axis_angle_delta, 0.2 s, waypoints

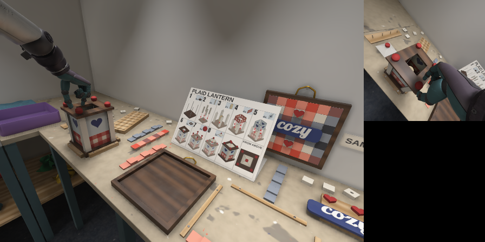R 448 382 237, -9 -5 -99, 92 39 -11, 21, tips 15 21 124, 16 72 125, 6 43 74, -10 40 66, -22 39 59. Base. Camera 265 -339 466, 67 62 -41, 69 -72 4

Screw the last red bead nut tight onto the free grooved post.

position: 0.1 0.0 0.1; rotation: -0.01 0.03 1.00 30.0; thumb: 0.1 0.0 0.0; index: 0.0 0.0 0.0; middle: 0.0 0.0 0.0; ring: 0.0 0.0 0.0; little: 0.0 -0.1 0.0
base: 0.0 0.0 0.0
